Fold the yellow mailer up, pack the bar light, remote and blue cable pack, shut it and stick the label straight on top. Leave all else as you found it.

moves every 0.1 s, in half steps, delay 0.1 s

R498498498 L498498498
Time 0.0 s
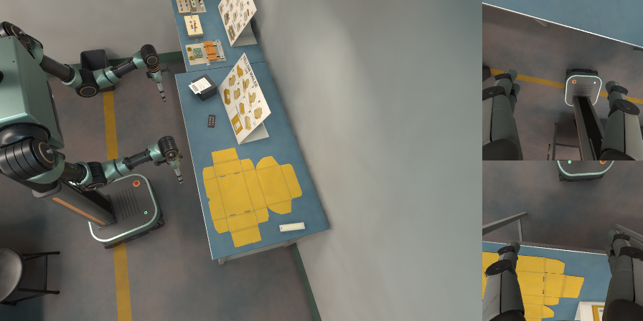C566 R449811371500600500458500591126t500425646i512574647m488574647e377758338 L418797481500600500542500409126t500575645i512426647m488426647e347753448

R508494501504510503500 L505496497498508498500
R521486506506522509500 L515494497497522493500
R533482510506532511500 L521492496497534491500
R535482510502536511500 L525492494495536491500
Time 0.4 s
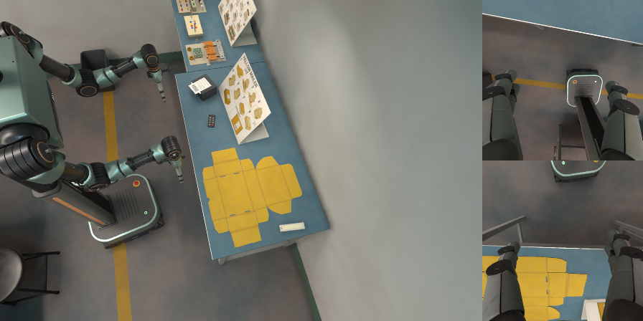C566 R452809373495600503471495595126t500425646i512574647m488574647e383758337 L420796481503600498529497404126t500575645i512426647m488426647e348753448

R532480512499536508500 L525492494495536491500
R532478512499536508500 L523492496496536489500
R530480512501536508500 L521492496496534489500
R533480510502538511500 L521490494496536489500
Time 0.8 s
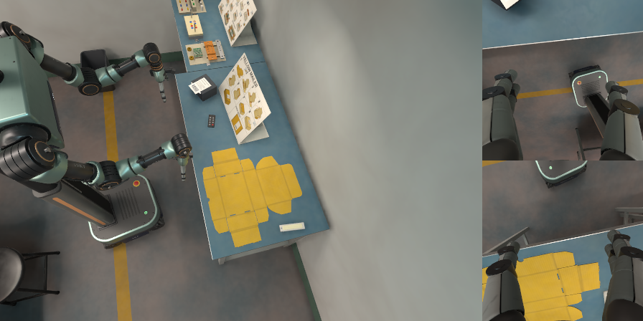C566 R459806376490599505496495600126t500425646i512574647m488574647e393755338 L426795480509599493504493400126t500575645i512426647m488426647e350752450

R533480510504536511500 L523492494495536491500
R535480510505536509500 L523494494495536491500
R535480510505536509500 L525492494496536489500
R533480510502536511500 L523492494496536489500
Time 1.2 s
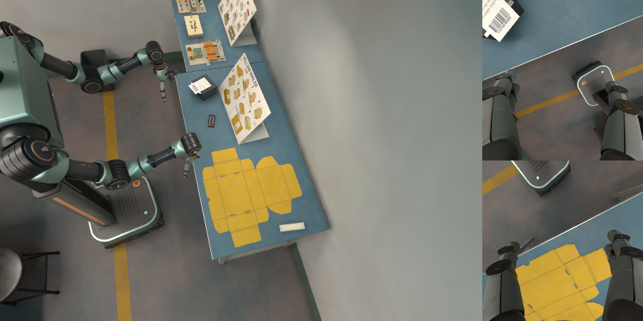C566 R467802378485598510523493597126t500425646i512574647m488574647e403751338 L431794479513598487478491403126t500575645i512426647m488426647e353750451

R531480510502536511500 L523490494496536489500
R531480510503536509500 L523492496495534491500
R531482510505536509500 L523492496495534491500
R532480512505536509500 L523490494496536489500
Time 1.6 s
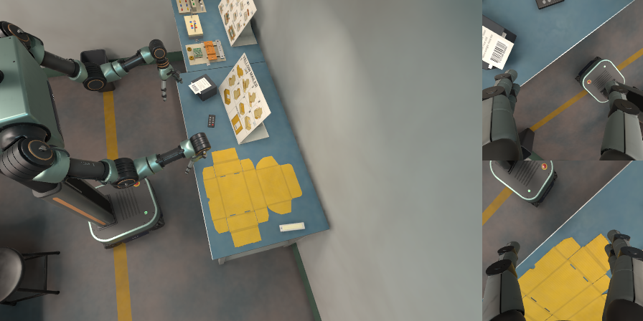C566 R473798381481597516547494588126t500425646i512574647m488574647e412747338 L437792478516597481453490412126t500575645i512426647m488426647e357747454

R533480510503536509500 L523492494496536489500
R533480510503536509500 L523492494495536491500
R531480510505534509500 L523492496495534491500
R532480512505536509500 L523492494495534491500
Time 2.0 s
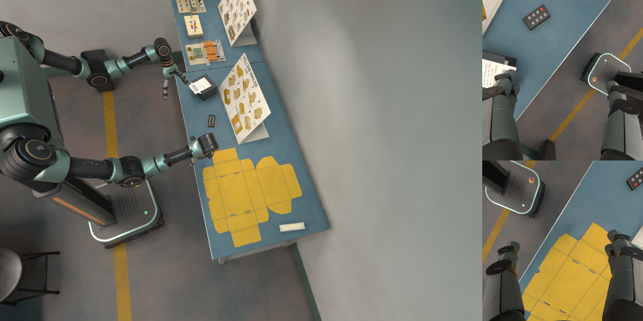C566 R481795383480595523569497573126t500425646i512574647m488574647e419741338 L442791477516595473432491427126t500575645i512426647m488426647e362743456

R531480510502536511500 L523492494496534489500
R531480510502536511500 L523490494496536489500
R531480510503534509500 L523492496495536491500
R530480512505534509500 L523492494495534491500
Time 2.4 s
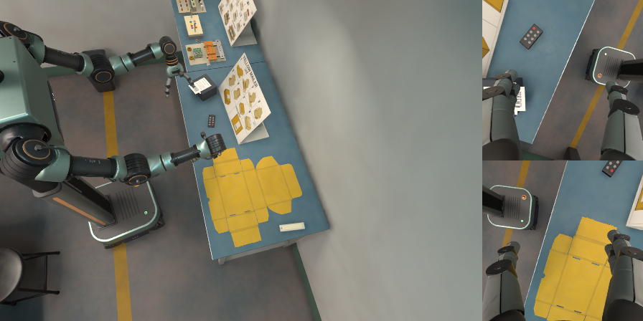C566 R488791386479593530585502553126t500425646i512574647m488574647e425736338 L447790476515593466415494448126t500575645i512426647m488426647e368737458

R523484508503526507500 L517494495497526493500
R508492501502514502500 L507494497499512496500
R498496500 L498496500
hold
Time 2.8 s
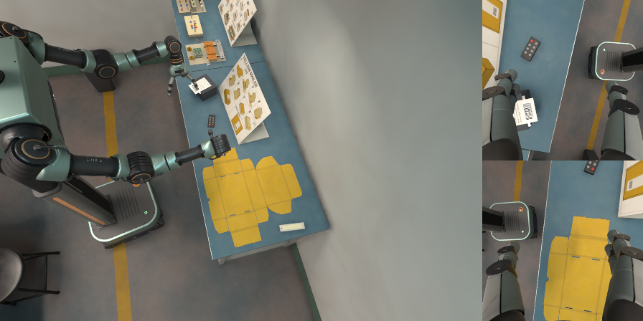C566 R491790387480592534591504542126t500425646i512574647m488574647e427734338 L450789475514592463409496458126t500575645i512426647m488426647e371734459

hold
hold
hold
R496496499
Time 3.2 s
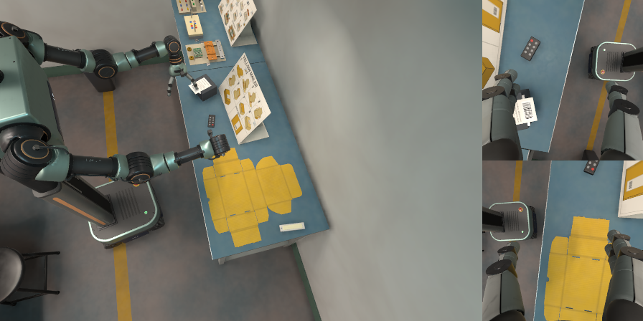C566 R491789387481592534591504542126t500425646i512574647m488574647e427734338 L450789475514592463409496458126t500575645i512426647m488426647e371734459

L496496497
hold
hold
hold
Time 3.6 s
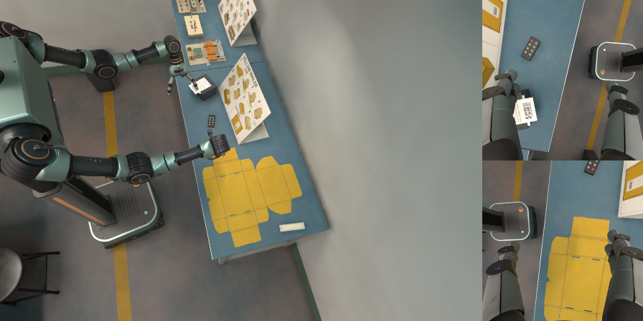C566 R491789387481592534591504542126t500425646i512574647m488574647e427734338 L450789475514592463410496458126t500575645i512426647m488426647e371734459

B500499500
B503494498
B507483494
B512471489
B516460486
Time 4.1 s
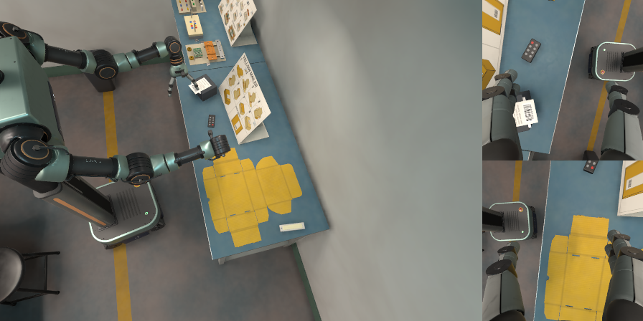C566 R493788384482592534591503541126t500425646i512574647m488574647e432734332 L453789472514592462409497459126t500575645i512426647m488426647e377734454

B520452483
B523444480
B524440478
L494498501 B525437477
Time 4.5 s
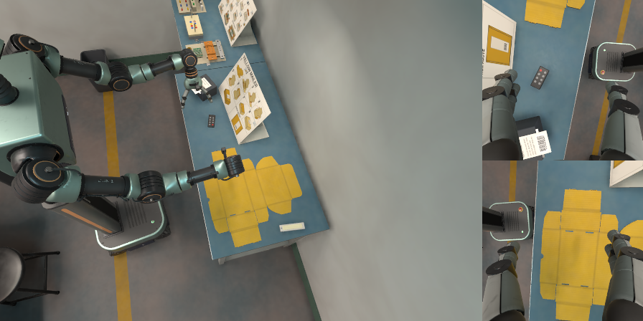C566 R511789358483592535593504536126t500425646i512574647m488574647e447734310 L476789449511592462407496463126t500575645i512426647m488426647e400734434

B525437477
B525438477
B523442479
B520449482
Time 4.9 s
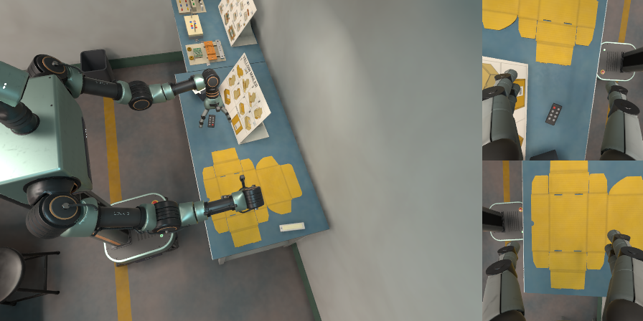C566 R530789327485592536595504530126t500425646i512574647m488574647e462734283 L501789420509592462405496469126t500575645i512426647m488426647e423734411

B517458485
B513469488
B509479492
B504490496
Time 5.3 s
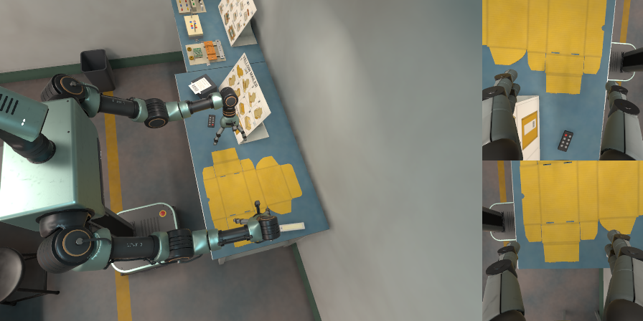C566 R542789306486592537596504526126t500425646i512574647m488574647e470734268 L516789400507592462404496473126t500575645i512426647m488426647e436734397

hold
hold
hold
hold
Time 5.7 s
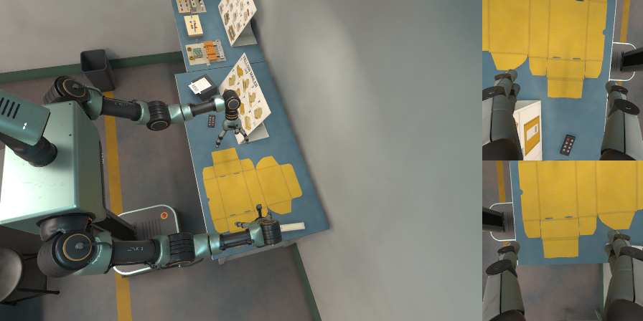C566 R541789305487592537597503526126t500425646i512574647m488574647e471734268 L516789399507592461404497474126t500575645i512426647m488426647e436734397

hold
hold
hold
hold
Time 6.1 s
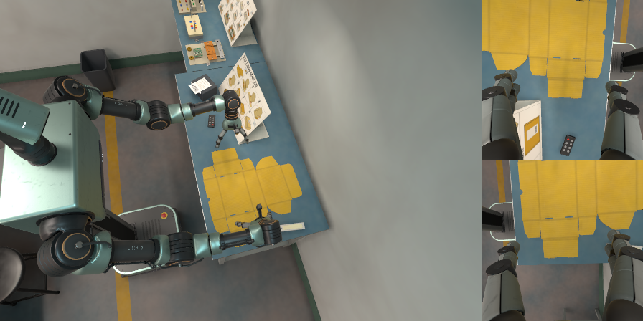C566 R542789305487592537597504526126t500425646i512574647m488574647e471734268 L517789399507592461404496474126t500575645i512426647m488426647e436734396

hold
R496500500 L496500500
R498508500e506504502 L498508498e506504500
R498520498e506518502 L498520498e506518500
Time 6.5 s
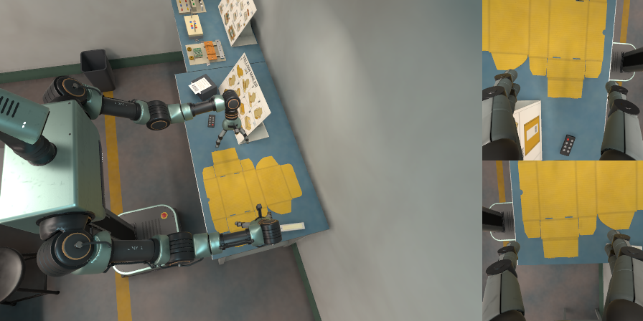C566 R542789305487592537597503526126t500425646i512574647m488574647e471734268 L517790399507592461404497474126t500575645i512426647m488426647e436735396

R498532498e504532502 L498532498e506532500
R498544500e504538502 L498544500e504538502
R496554500e504540502 L498554500e506540500
R496550500e504538502 L496550500e506538500
